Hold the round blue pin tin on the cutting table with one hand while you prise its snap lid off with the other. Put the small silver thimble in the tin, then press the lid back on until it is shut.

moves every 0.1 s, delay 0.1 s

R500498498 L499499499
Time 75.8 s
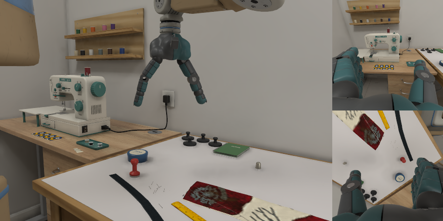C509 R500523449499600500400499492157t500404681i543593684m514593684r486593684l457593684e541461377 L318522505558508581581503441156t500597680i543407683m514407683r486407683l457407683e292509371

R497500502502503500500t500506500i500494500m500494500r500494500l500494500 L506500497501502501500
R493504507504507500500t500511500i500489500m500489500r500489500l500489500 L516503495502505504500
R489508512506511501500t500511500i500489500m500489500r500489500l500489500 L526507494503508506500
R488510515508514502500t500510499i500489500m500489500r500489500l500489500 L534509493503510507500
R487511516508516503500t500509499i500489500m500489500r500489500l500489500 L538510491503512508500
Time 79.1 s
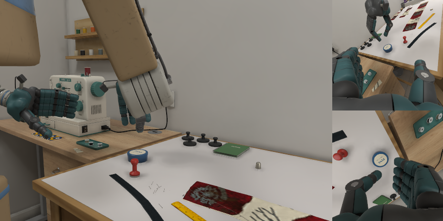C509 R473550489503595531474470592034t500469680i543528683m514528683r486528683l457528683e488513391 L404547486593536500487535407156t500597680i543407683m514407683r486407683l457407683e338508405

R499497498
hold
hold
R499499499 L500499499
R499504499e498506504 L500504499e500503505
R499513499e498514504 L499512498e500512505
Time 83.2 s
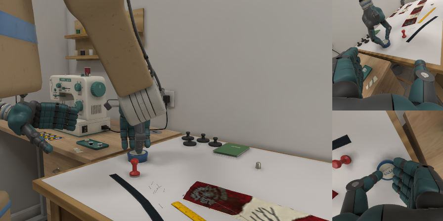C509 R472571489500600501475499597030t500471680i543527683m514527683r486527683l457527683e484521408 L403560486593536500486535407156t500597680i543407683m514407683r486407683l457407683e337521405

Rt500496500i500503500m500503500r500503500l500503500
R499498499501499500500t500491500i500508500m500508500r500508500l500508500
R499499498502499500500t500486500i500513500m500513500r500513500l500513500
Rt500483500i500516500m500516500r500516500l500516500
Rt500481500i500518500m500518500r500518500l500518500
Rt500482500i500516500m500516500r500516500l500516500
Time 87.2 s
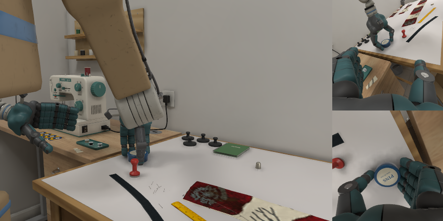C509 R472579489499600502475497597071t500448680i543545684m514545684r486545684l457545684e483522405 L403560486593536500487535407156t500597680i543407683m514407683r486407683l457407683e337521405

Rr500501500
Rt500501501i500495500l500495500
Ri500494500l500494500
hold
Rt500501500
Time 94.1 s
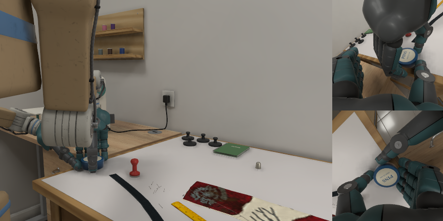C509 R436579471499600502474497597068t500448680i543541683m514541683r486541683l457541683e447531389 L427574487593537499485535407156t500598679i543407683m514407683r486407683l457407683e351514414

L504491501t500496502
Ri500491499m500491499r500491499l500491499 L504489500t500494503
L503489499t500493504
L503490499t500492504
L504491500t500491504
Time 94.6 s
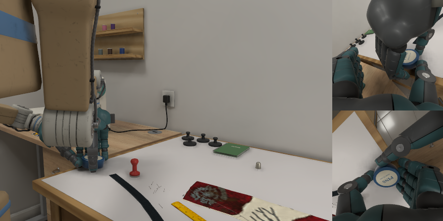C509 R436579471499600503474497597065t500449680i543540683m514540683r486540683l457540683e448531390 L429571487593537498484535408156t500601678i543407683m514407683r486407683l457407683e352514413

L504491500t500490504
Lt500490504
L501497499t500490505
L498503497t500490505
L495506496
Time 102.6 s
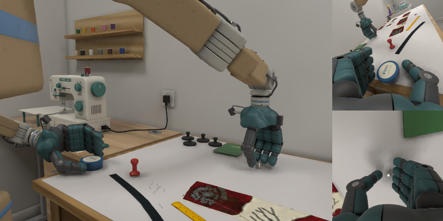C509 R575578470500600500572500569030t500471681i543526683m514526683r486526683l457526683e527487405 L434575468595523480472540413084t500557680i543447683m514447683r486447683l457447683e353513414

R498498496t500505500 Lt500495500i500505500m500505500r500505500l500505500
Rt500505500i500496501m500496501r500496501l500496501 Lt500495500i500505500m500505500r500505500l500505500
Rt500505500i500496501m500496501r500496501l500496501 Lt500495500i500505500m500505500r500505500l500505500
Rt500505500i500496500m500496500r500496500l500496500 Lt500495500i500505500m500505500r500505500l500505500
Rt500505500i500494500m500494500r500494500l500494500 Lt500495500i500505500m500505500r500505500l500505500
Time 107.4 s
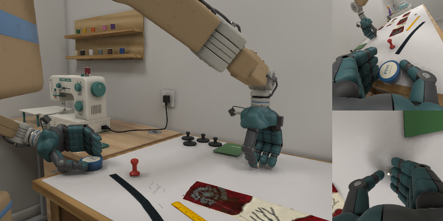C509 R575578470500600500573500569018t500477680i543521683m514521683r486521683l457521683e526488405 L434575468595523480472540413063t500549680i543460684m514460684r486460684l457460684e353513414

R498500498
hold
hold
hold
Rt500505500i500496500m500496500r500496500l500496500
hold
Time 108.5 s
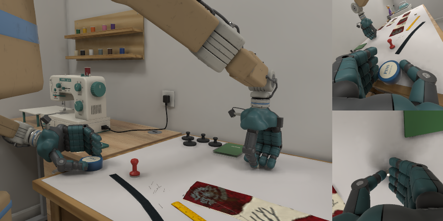C509 R575579470500600500572500569005t500483680i543514683m514514683r486514683l457514683e526488406 L434575468595523480472540413063t500549680i543460684m514461684r486461684l457460684e353513414

Rt500499500i500496500m500501500r500501500l500496500
Rt500499500i500495500l500495500
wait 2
Ri500495500l500495500
Rt500503499i500499500m500499500r500499500l500499500
Rt500506497
Rt500509497i500497499m500497499r500497499l500497499
Rt500509497
Rm500496498r500496498
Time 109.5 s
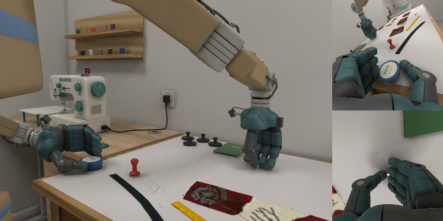C509 R575579470500600500572500569002t500485680i543512684m514512684r486512684l457512684e526488406 L434575468595523480472540413063t500549680i543460684m514460684r486460684l457460684e353513414

hold
hold
Ri500497499l500497499
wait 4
R497498497
hold
hold
hold
R498490498 L499494497500501500500
R497482498501500498500 L499491497500502500500
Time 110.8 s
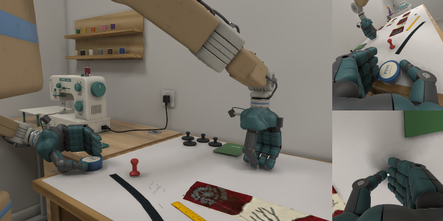C509 R574579470500600500572500569001t500485680i543512683m514512683r486512683l457512683e526488406 L434575468595523480472540413063t500549680i543460684m514461684r486461684l457460684e353513414

R495475498503500495500 L499489498500503500500
R491474496505500494500 L499487497500504500500
R491475496506500494500 L498486497500504500500
R491479497506500495500 L498487497500503500500
R494487499 L499491498500502500500
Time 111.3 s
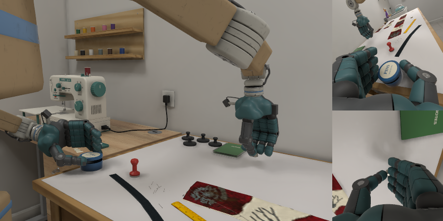C509 R571568469510599507572488568001t500485680i543512683m514512683r486512683l457512683e533486390 L434571468594523474467540415063t500549680i543460684m514461684r486461684l457460684e354511417

R497494499
L499496498
hold
hold
hold
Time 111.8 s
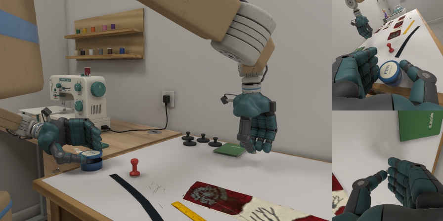C509 R570566470510599509572486568001t500485680i543512683m514512683r486512683l457512683e535484386 L434569468594523473466540415063t500549680i543460684m514461684r486461684l457460684e354511417

hold
R500498499
R500498500 L499497498
hold
hold
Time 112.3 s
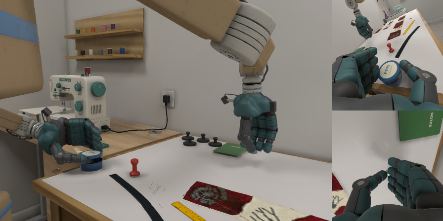C509 R571566470510599509572486568001t500485680i543512683m514512683r486512683l457512683e535485386 L434569468594523473466540415063t500549680i543460684m514461684r486461684l457460684e354511417

hold
R499493498504500496500 L496497497
R496489498508500492500 L492497498
R482488497508496490500 L489496499
R466491498507492492500 L487496499500499500500
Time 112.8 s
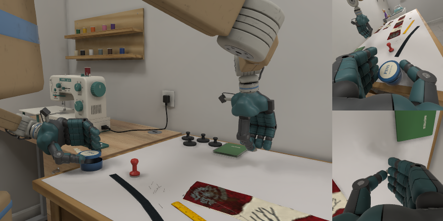C509 R570564470518597516570476567001t500485680i543512683m514512683r486512683l457512683e537483381 L432570468594523473466540415063t500549680i543460684m514461684r486461684l457460684e353511417

R455495499504489495500 L484496500
R450498499501488498500 L482497501
R448499500500488499500 L480497502500499500500
R447500500500487499500t500506498m500496498r500496498 L478498502
R447500498499487499500 L477498502500499499500
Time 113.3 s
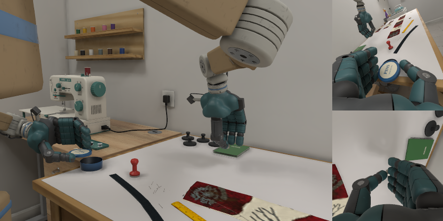C509 R542562470521594526551467580001t500485680i543512683m514512683r486512683l457511683e536488371 L422569470594523474467540414063t500549680i543460684m514461684r486461684l457460684e347513416

R448500498499487499500 L478497503
R448499500500488499500 L479497502500499500500
R448500500500488499500 L480497501
R447500499499487499500 L482497500
R447500499498487500500 L483497501
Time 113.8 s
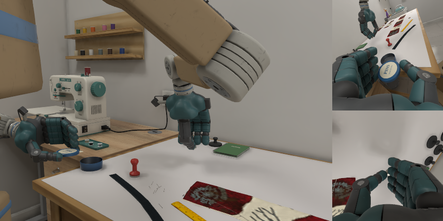C509 R517562471517594530532466588000t500485680i543511683m514511683r486511683l457511683e527501370 L412569472594523476468540414063t500549680i543460684m514461684r486461684l457460684e342513416

R448499500498487501500 L484497501500499500500
R448499501497487502500 L486497501
R448499500497487503500 L487498500
R448499500497487504500 L488497500
R448500500496487504500 L490497499
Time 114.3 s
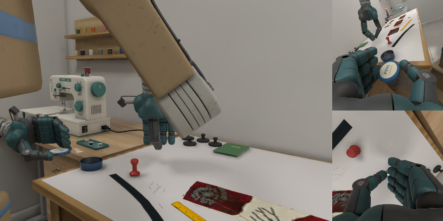C509 R489562471508595529510470595000t500485680i543511683m514511683r486511683l457511683e508518374 L404569474595523477469540414063t500549680i543460684m514461684r486461684l457460684e338512418

R448499500496487503500 L491497499
R448499500497487503500
R448499500497487503500
R450499500497488504500
R454499500497489503500
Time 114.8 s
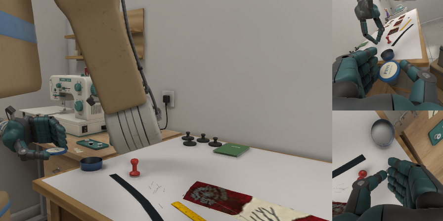C509 R461563472496597524488476596000t500485680i543511683m514511683r486511683l457511683e482530381 L401569475595523477469540414063t500549680i543460684m514461684r486461684l457460684e336511419

R460499500497490503500
R467499500498491502500
R480498499499495502500
hold
hold
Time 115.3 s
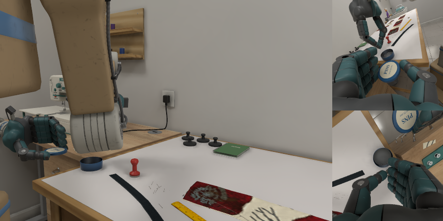C509 R444563472489598519475479595000t500485680i543511683m514511683r486511683l457511683e464533385 L401569475595523477469540414063t500549680i543460684m514461684r486461684l457460684e337511419

R501499499500500500500
hold
R498499499
R489504496496500498500
R479509492492500496500
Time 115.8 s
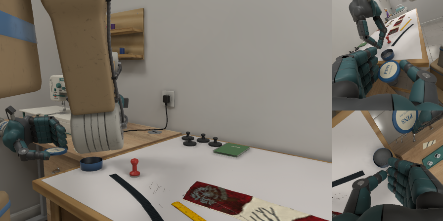C509 R444563472489598519475479595000t500485680i543511683m514511683r486511683l457511683e464533385 L402569475594523477469540414063t500549680i543460684m514461684r486461684l457460684e337511419

R476512492491500495500
R480513492491500495500
R488512495492500495500
R495511497494500495500 L500497497
R499510499497500496500
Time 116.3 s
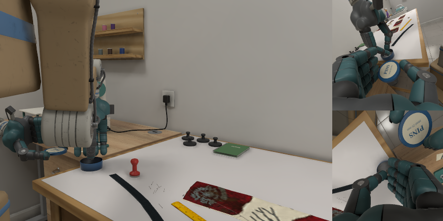C509 R435571469498600502475497597000t500485680i543511683m514511683r486511683l457511683e448531389 L401569475595523477469540414063t500549680i543460684m514461684r486461684l457460684e337512419

R500509499499500498500
R500505499
hold
hold
Rt500504499
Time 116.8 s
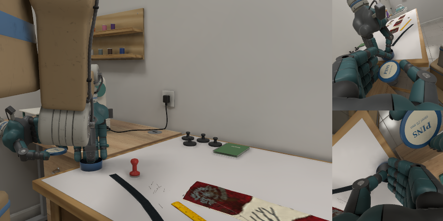C509 R435574469500600500474500597000t500485680i543511683m514511683r486511683l457511683e446531390 L401569475595523477469540414063t500549680i543460684m514461684r486461684l457460684e336512418

Rt500501500i500499500m500499500r500499500l500499500
R500498499t500499500i500501500m500501500r500501500l500501500
Ri500502500m500502500r500502500l500502500
Rt500498500i500502500m500502500r500502500l500502500
Rt500498500i500503500m500503500r500503500l500503500 L500497498500499500500
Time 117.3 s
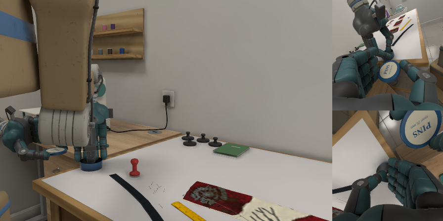C509 R435574469500600500474500597004t500483681i543513683m514513683r486513683l457513683e446531390 L401569475595523477469540414063t500549680i543460684m514461684r486461684l457460684e336511419

Rt500495500i500505500m500505500r500505500l500505500
Rm500505500r500505500
L500497497
Ri500502500l500502500
hold
hold
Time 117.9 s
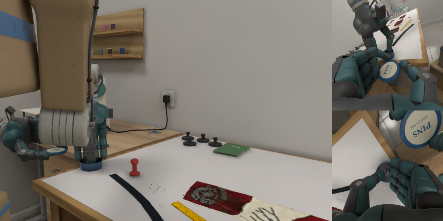C509 R435574469500600500474500597014t500479681i543518683m514518683r486518683l457518683e446531390 L401569475595523477470540413063t500549680i543460684m514461684r486461684l457460684e336512418

R500498499
R500496499
R500493499
R500487498503500503500
R501480499506500506500
R507477505509500507500
R514477514510500505500
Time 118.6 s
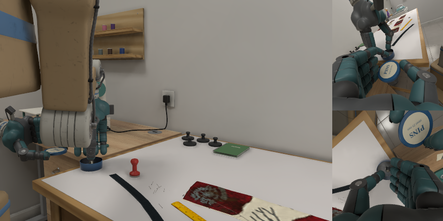C509 R435569469496600505475494597015t500478681i543519683m514519683r486519683l457519683e448532389 L401569475595523477470540413063t500549680i543460684m514461684r486461684l457460684e336512418

R522485524509500502500
R527492531508500500500
R528495532506500499500
R525495529506500498500
R522495524506501498500
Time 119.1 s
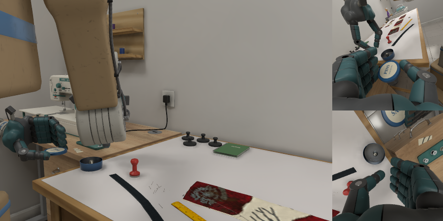C509 R447563482493598520475479594015t500478681i543519683m514519683r486519683l457519683e466530394 L402569475595523477470540413063t500549680i543460684m514461684r486461684l457460684e336512418

R518496519505501499500
R510496511
hold
R499498499501500499500
hold
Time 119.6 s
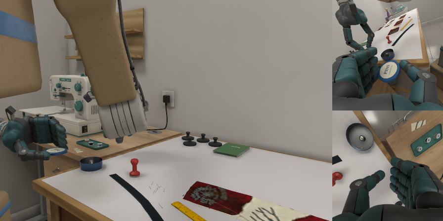C509 R455561492494596526475474593015t500478681i543519683m514519683r486519683l457519683e474527399 L402569475595523477470539413063t500549680i543460684m514461684r486461684l457460684e336512417

hold
hold
hold
R499499499
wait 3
Rt500494499i500505500m500505500r500505500l500505500 L513497495499500500500
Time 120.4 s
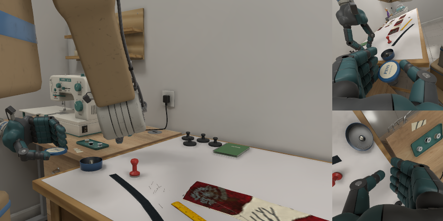C509 R455562491495596526475473593015t500478681i543519683m514519683r486519683l457519683e474528398 L402569475595523477470540413063t500549680i543460684m514461684r486461684l457460684e336512418

Rt500490499i500510500m500510500r500510500l500510500 L528496493497501501500
Rt500491500 L540496491496501502500
R500499499 L544496491495500502500
L542496491495500502500
L538496492495500502500
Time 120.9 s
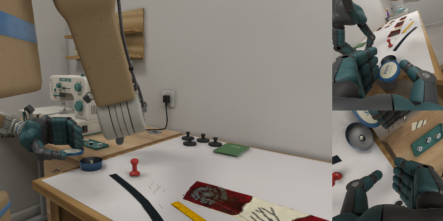C509 R455562491495596526475473593032t500470680i543528683m514528683r486528683l457528683e474528398 L419569472594523475468533411063t500549680i543460684m514461684r486461684l457460684e345513416

L532496493496500501500
L526498493497500501500
L517502495498498501500
L509506495499497500500
L501504496500498500500
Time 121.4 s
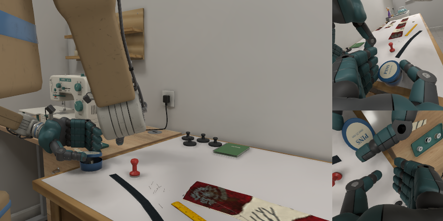C509 R455562491495596526475473593034t500469680i543528683m514528683r486528683l457528683e473528398 L434570470594524474469526409063t500549680i543460684m514461684r486461684l457460684e354509419

hold
L498496497
hold
hold
L499498497500499500500
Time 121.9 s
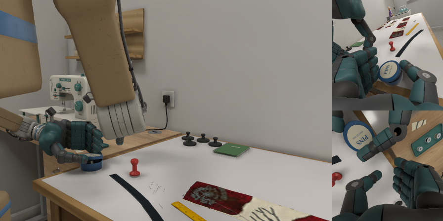C509 R455562491495596526475473593034t500469680i543528683m514528683r486528683l457528683e473528398 L434571470594524475470526408063t500549680i543460684m514461684r486461684l457460684e354509419

L498500497500498500500
L498500497500498500500
L498500497
L499499495
L498497494500501500500
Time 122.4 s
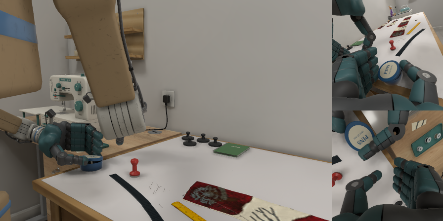C509 R455562491495596526475473593034t500469680i543528683m514528683r486528683l457528683e473528398 L434573470594524477471526408063t500549680i543460684m514461684r486461684l457460684e354509419

L498496492
L497496492501502500500
L498498492504502499500
L498499495508502498500
L498501495510502497500
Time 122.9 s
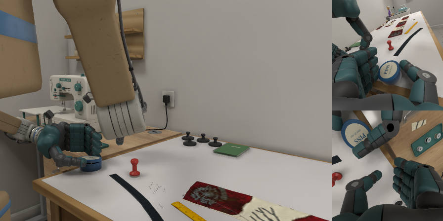C509 R455562491495596526475473593034t500469680i543528683m514528683r486528683l457528683e473528398 L434574468594524476469530410063t500549680i543460684m514461684r486461684l457460684e354511417

L498500496509501497500
L499499497506500498500
L499499496
hold
hold
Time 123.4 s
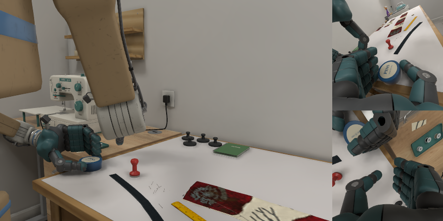C509 R455562491495596526475473593034t500469680i543528683m514528683r486528683l457528683e473528398 L434575467595523477469541414063t500549680i543460684m514460684r486460684l457460684e354510417

Lt500494500i500503500m500503500r500503500
Lt500498500i500501500m500501500r500501500l500501500
L498498497t500501500i500499500m500499500r500499500l500499500
Lt500501500i500499500m500499500r500499500l500499500
Lt500502500i500498500m500498500r500498500l500498500
Lt500503500i500497500m500497500r500497500l500497500
Lt500506500i500493500m500493500r500493500l500492500
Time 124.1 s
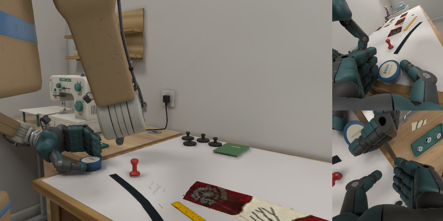C509 R455562491495596526475473593034t500469680i543528683m514528683r486528683l457528683e473528398 L434576467595523477469541414067t500551680i543458684m514458684r486458684l457458684e354510418

Lt500513500i500486500m500486500r500486500l500485500
Lt500516500i500483500m500483500r500483500l500482500
Lt500517500i500482500m500482500r500482500l500482500
Lt500511500
Lt500505500
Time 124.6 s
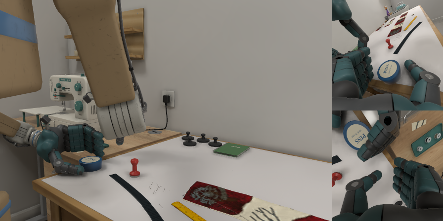C509 R455562491495596526475473593034t500469680i543528683m514528683r486528683l457528683e473528398 L434576467595523477469540414103t500567681i543438684m514438684r486438684l457438684e354510418

hold
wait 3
L499495496
hold
L497495497
L487493500
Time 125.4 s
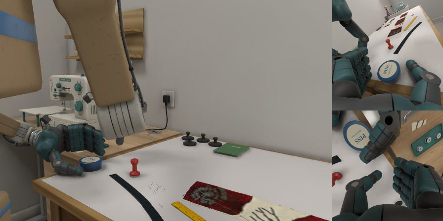C509 R455562491495596526475473593034t500469680i543528683m514528683r486528683l457528683e473528398 L434575467595523477469540414109t500569681i543434684m514434684r486434684l457434684e354511417

R498498497 L475490503
R491498489499500501500 L462485505501501500500
R484498480498500502500 L455480507
R478499473497499503500 L451477508500499499500
R475500468497499504500 L452476508500498499500
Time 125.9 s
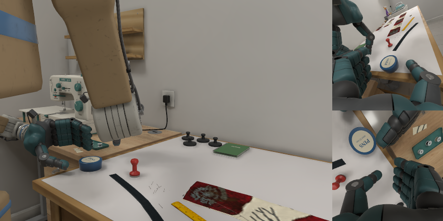C509 R451562487493597525475474593034t500469680i543528683m514528683r486528683l457528683e471529396 L419570471594524477468541414109t500569681i543434684m514434684r486434684l457434684e346515413

R475500468497500504500 L454476508500498499500
R477500471497500504500 L457477509
R480500475497499504500 L462480508499499499500
R483500479497499503500 L469484507
R490499487 L482490503500499500500
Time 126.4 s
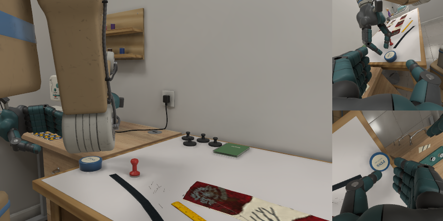C509 R439562472486597520476477594034t500469680i543528683m514528683r486528683l457528683e459533384 L395559476595524480471541413109t500569681i543434684m514434684r486434684l457434684e332518410

hold
hold
hold
hold
hold
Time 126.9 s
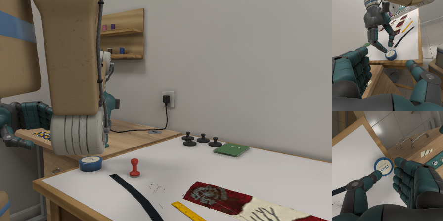C509 R437562469485597519476478595034t500469680i543528683m514528683r486528683l457528683e456533382 L391557477595524481472541413109t500569681i543434684m514434684r486434684l457434684e329517410

L500498499
L501499499
hold
hold
L500498499
hold
